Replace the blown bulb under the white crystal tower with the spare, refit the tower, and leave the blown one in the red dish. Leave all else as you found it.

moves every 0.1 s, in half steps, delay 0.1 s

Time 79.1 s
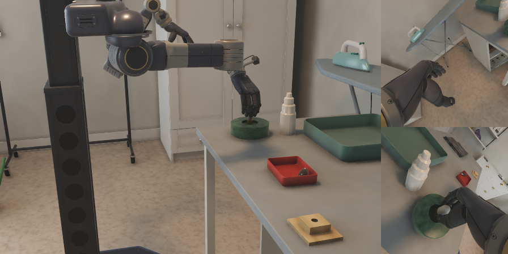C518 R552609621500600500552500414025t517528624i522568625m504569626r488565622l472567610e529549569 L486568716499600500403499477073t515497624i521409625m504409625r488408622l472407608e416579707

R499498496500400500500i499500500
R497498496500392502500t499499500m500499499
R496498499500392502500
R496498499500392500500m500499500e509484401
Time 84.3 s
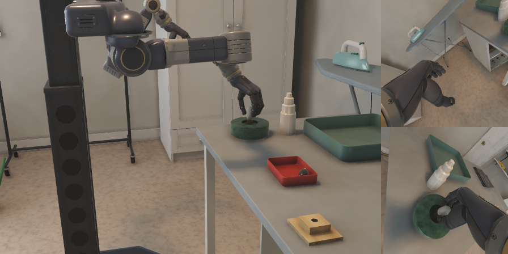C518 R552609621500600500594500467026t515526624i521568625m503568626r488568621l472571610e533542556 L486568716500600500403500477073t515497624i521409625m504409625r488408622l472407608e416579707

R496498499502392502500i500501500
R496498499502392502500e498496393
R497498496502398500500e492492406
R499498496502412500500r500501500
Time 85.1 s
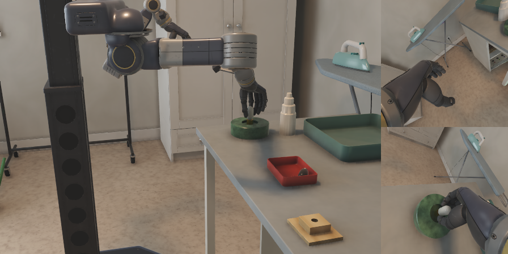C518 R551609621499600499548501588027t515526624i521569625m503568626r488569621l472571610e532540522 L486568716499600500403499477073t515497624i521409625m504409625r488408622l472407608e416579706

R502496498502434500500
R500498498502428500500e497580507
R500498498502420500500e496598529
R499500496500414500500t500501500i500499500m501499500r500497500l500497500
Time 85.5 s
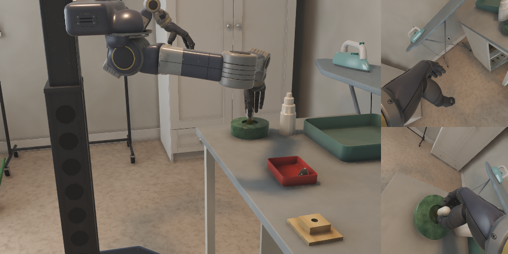C518 R552609621500600500498500600027t515526624i521569625m503568626r488569621l472571610e531552520 L486568716500600500403499477073t515497624i521409625m504409625r488408622l472407608e416579707

R499500496498404498500t501506499i500497499m501498499
R497500496500408498500t500504500i500495500m500494500r500496500l500494500
R498498498502438500500t500504500r500496500l501495500
R498498498500472500500t499498500i500497500r500496500
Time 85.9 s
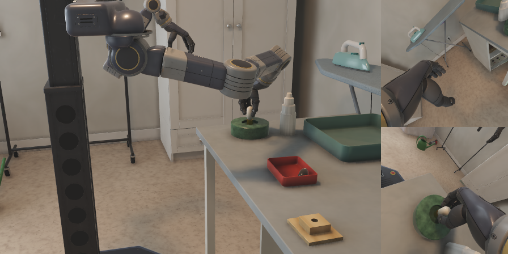C518 R552609620499600500437499578022t516528624i521565625m504565625r488566621l472567610e533560535 L487568716499600500403499477073t515497624i521409625m504409625r488408622l472407608e416579707

R500500498500500498500t499502500i501500500m500500499r500495500l500496500
R500500498500530498500t500509498i500498499m500499499
R500500498498570498500t501516496i500495498m501497498e492506432
R498500498498592500500i499494498
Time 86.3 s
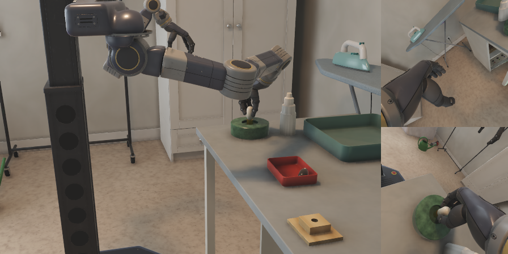C518 R552609620500600500446500584019t515529624i521563625m504563625r488560621l472562610e532561535 L486568716499600500403499477073t515497624i521409625m504409625r488408622l472407608e416579707

R496498499502590500500t500510497i500496499e489488431
R496498501502584500500t501511497i500494499m500495499
R498498500500580500500t501513496i500493498m500495498
R498500500500576500500m500494498
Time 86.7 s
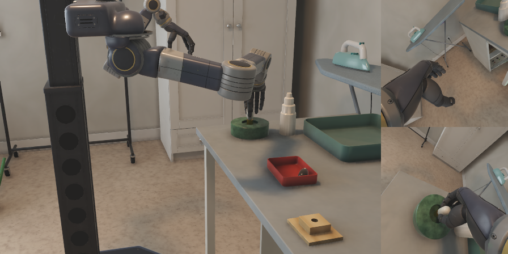C518 R552609621500600500510500600018t515531624i521563625m504564625r488560621l472562610e531558521 L486568716499600500403499477073t515497624i521409625m504409625r488408622l472407608e416579707

R498500498500574500500t502515496i499492498m500493498r500498500l500498500e502482502
R498500498500576500500
R498500500498580498500
R498500500498582498500e514496552
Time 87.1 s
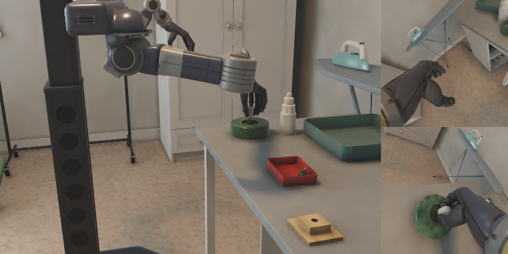C518 R552609621499600501562500578017t515532624i521563625m504564626r488558621l472560610e531554520 L486568716499600500403499477073t515497624i521409625m504409625r488408622l472407608e416578707

R500500500498592498500
R500500498498604500500e512506593
R500500498500610500500
R500500498498610498500e497510614
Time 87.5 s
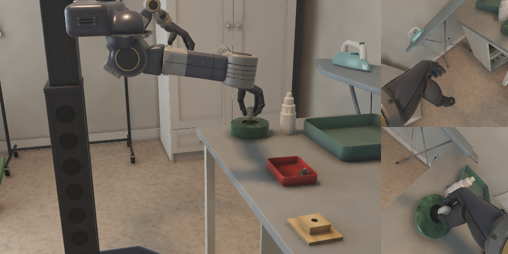C518 R552609621499600501598501517017t516532624i521564625m503564626r488558621l472560610e534554534 L486568716499600500403499477073t515497624i521409625m504409625r488408622l472407608e416579707

R500500498496608501500
R499500496496608501500e483502602
R497502494498610500500e482468596
R497500494498602500500t500511497i500493498m501494498e481450586
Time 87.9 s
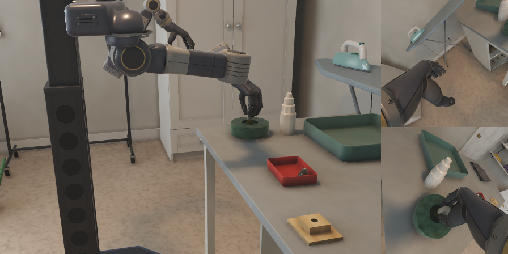C518 R553609621500600501580501440017t516531624i521563625m504563626r488558621l472560610e532556557 L486568716499600500403499477073t515497624i521409625m504409625r488408622l472407608e416579707

R497498496498566500500t499504499i500498499m500498499e484466553
R497498496498526500500t499499500i500501500m500501500r500501500l500501500
Rt499498500i500502500m500503500r500503500l500503500e497490507
Rt499497500i500503500m500504500r500504500l500504500
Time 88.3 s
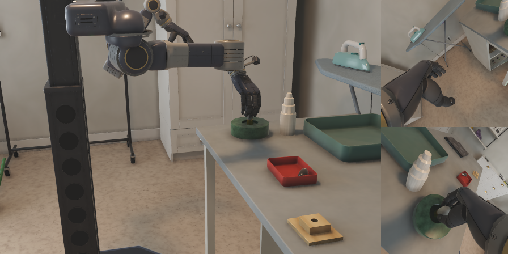C518 R553609621500600500549500413020t517530624i521565625m504564626r488559621l472560610e529549569 L487568716499600500403499477073t515497624i521409625m504409625r488408622l472407608e416579707

Rt499497500i500504500m500504500r500505500l500505500
Rr500503500l500503500
R498500498500492500500t500498500i500501500r500506500l500506500
R500498500502454500500r500505500l500506500e512470474
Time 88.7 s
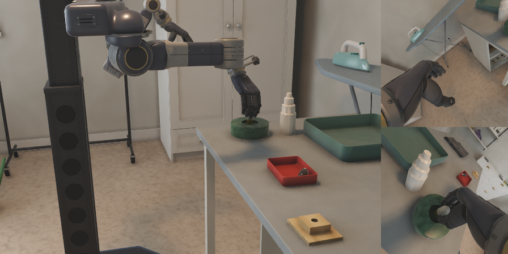C518 R553609621500600500550500414027t516527624i521569625m504568626r488564621l472565610e529548569 L486568716500600500403499477073t515497624i521409625m504409625r488408622l472407608e416579707

R500498500502414500500t499499500
R497498496500396500500e521462426
R495500497500392500500
R495498497500392500500r500501500l501500500
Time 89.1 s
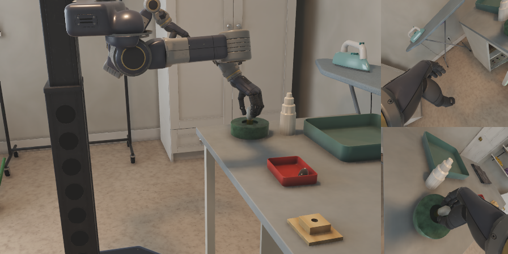C518 R553609621500600500592500461028t515526624i521568625m504568626r488568621l472571610e532541558 L486568716500600500403499477073t515497624i521409625m504409625r488408622l472407608e416579707

R496498499500392500500
R498498498502392500500e500490393
R497498496502394502500
R497496496502408502500e490496421
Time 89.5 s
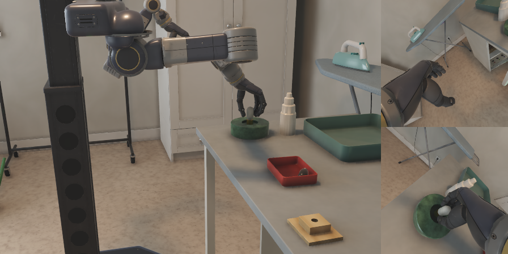C518 R552610621500600499591500541028t515525624i521568625m504569626r488569621l473571610e534538536 L486568716500600500403499477073t515497624i521409625m504409625r488408622l472407608e416579707

R500498498502422500500
R502498498502428500500
R502498498502432502500
R504498497502436502500
